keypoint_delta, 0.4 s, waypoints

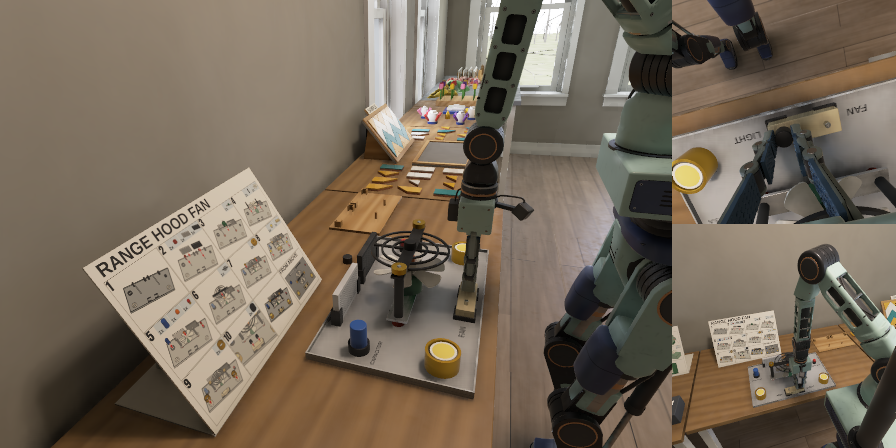R 247 480 714, 0 100 0, -35 0 -94, 23. Base. Camera 535, -2 44 90, 100 5 0

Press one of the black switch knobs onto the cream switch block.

R500506500496500490503501510 B500500500
